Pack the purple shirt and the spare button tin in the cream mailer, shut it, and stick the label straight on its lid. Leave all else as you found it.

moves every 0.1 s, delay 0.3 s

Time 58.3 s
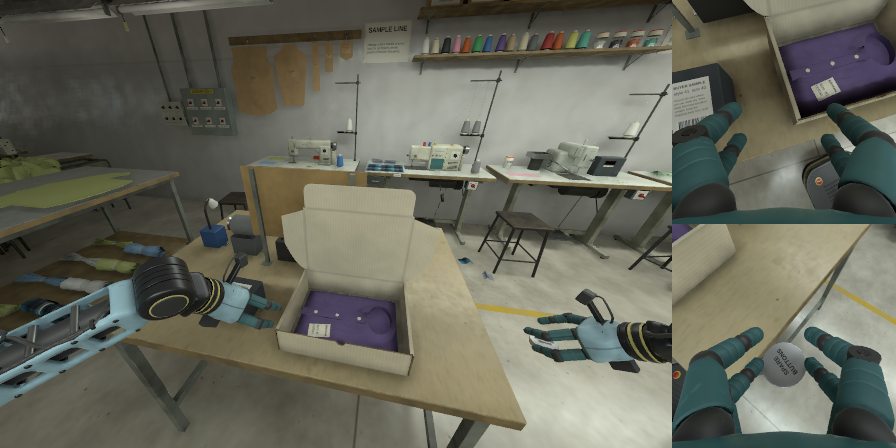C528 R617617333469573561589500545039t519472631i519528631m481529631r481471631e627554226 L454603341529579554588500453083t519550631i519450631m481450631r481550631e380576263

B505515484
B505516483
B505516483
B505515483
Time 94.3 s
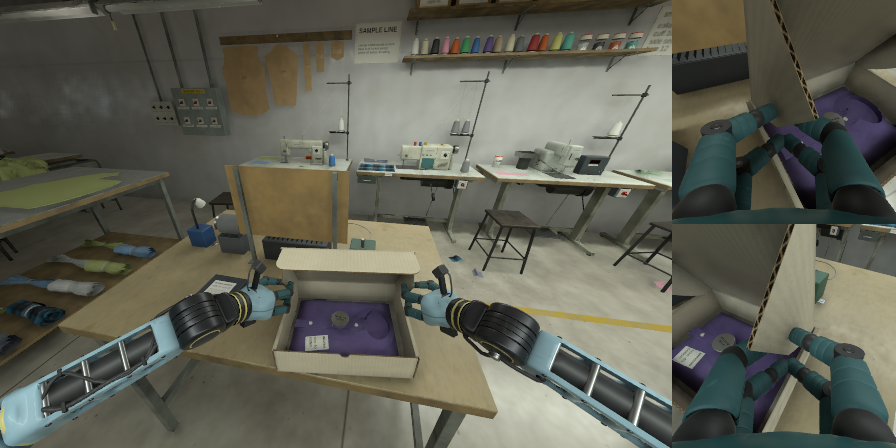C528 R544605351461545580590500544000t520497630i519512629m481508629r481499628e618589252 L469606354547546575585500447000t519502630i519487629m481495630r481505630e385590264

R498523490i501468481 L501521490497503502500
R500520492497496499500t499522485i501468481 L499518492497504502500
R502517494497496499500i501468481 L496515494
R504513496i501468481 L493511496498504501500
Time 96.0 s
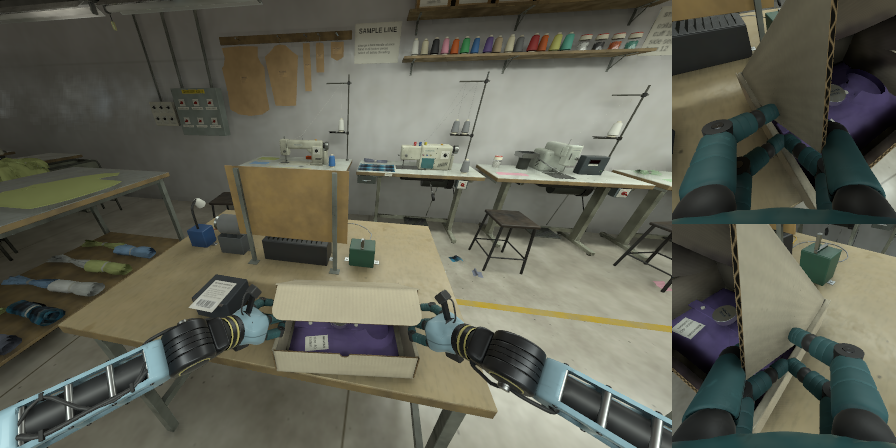C528 R545616344457549576587499550001t519496631i519513629m481511630r481498629e621586246 L466617348549549572582501443000t519502630i519488629m481495630r481505630e381588258

Rt499479500i500514502r500483502
Rt499491500i500505501
R499499492500499500500t500500501i500496500 Lt500478484i500527486
R498498478t500504500r500497500
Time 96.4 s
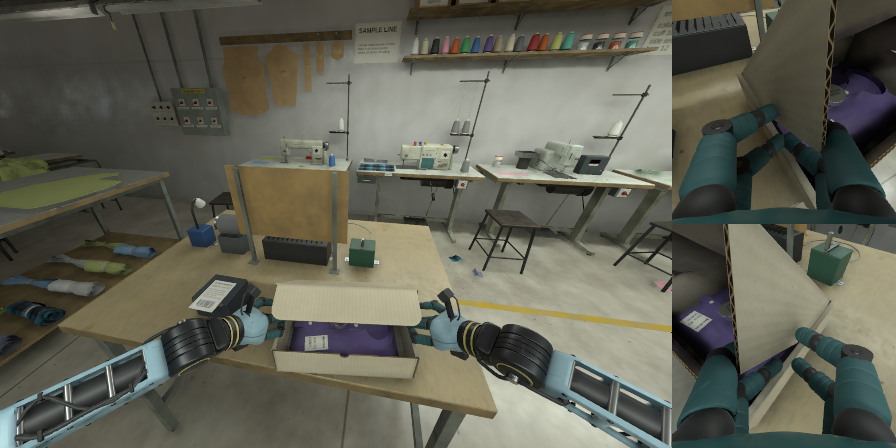C528 R546616343452550572583500556023t519482631i519522630m481518631r481488630e622583246 L465617348549549572582501443000t519502630i519488629m481495630r481505630e381587257

R502493468499499500500
R509486464497497498500
R521476469495495496500
R535465480492493493500
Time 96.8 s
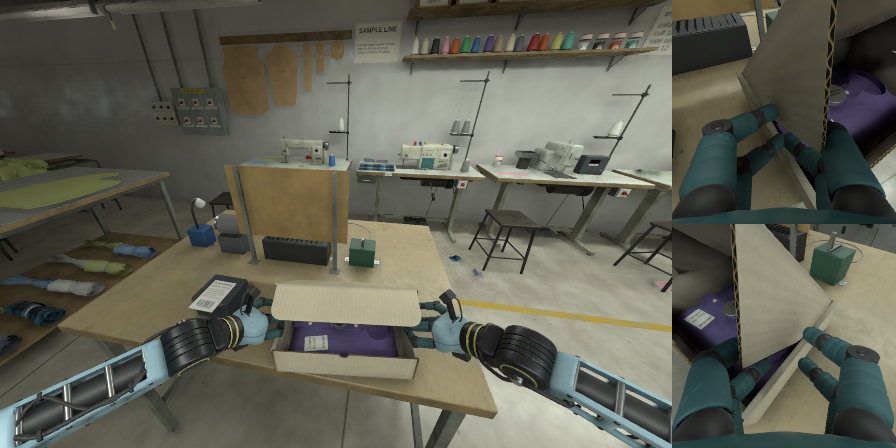C528 R546615340451550571582500557034t518475631i519525631m481523631r481477631e623580242 L465617348549549572582501443000t519502629i519488629m481495630r481505630e381587257

R540460493493495492500t500502500i500496499m500496499r500504499
R537461506495498492500t500506499i500491498m500490498r500510498
R531466517498503493500t500507498i500490497m500489497r500511497
R527472527501508493500t500503499i500496499m500496499r500504499
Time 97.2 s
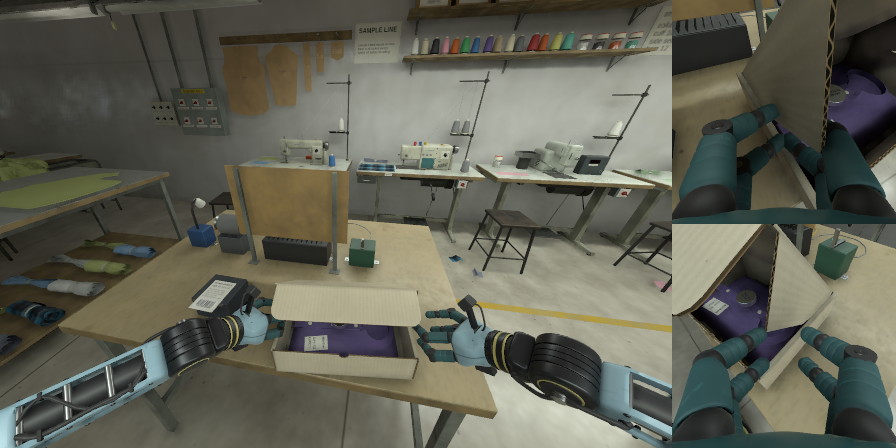C528 R554608331451557566580499561032t518476631i519524631m481523631r481476631e627564234 L465617348549549572582501443000t519502629i519488629m481495630r481505630e381587257

R524476533503512494500t500511497i500485495m500485495r500515495
R521478535503513495500t500501500i500498500m500499500r500502500
R517479536503514496500t500496502i500506503m500508503r500493503 Lt499477483i500527487
R513480536501514498500
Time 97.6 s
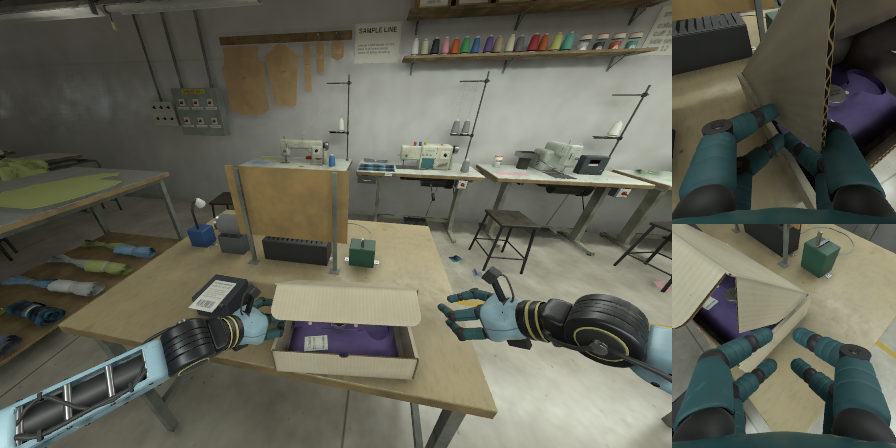C528 R563598336456562565580495559018t518482629i519516629m481515629r481485629e627563235 L465617348549549572582501443000t519502629i519488629m481495630r481505630e381587257

R507482536500514500500
R502484536498514501500
R495487536497512502500i500502500m500501500e480517546
R487490535495511504500
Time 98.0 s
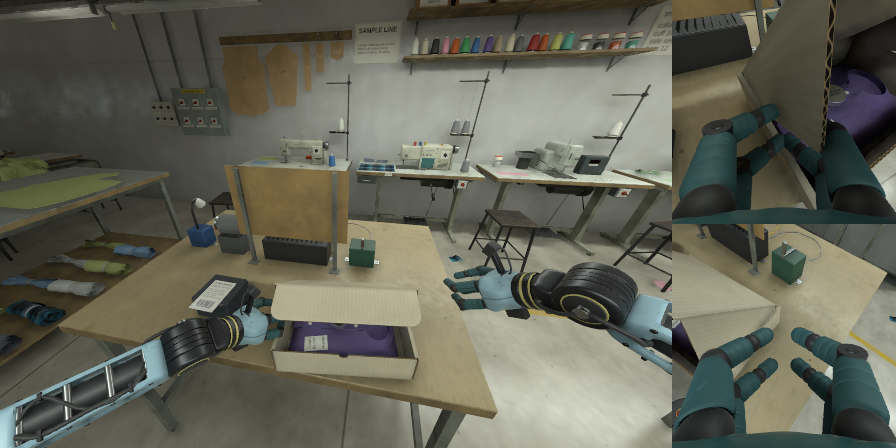C528 R569592347469562572588490547019t518481631i519517630m481517630r481484630e625571243 L465617348549549572582501443000t519502629i519488629m481495630r481505630e381587257

R480494533494508505500
R473498530493505505500
R468502527492502504500
R465505524492500504500
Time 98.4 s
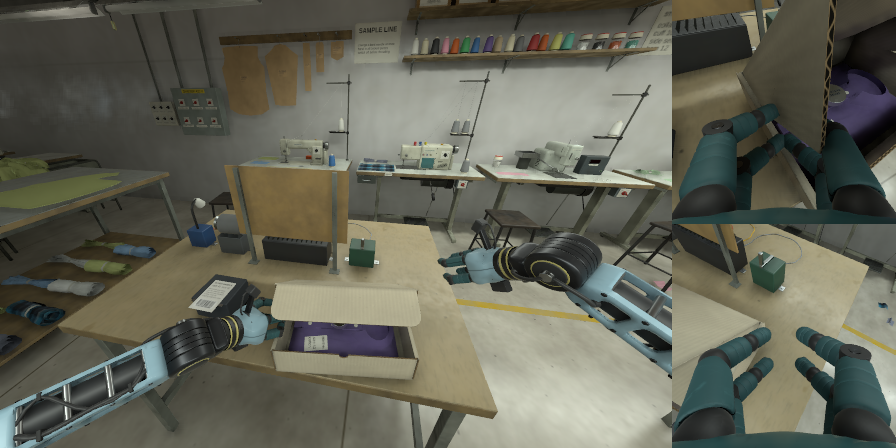C528 R569588359477564573593493535024t518480631i519520631m481520631r481480631e620577257 L465617348549549572582501443000t519502629i519488629m481495630r481505630e381587257

R463508520492498503500
R461510517492496501500
R460512515492494500500
R460513513492492499500
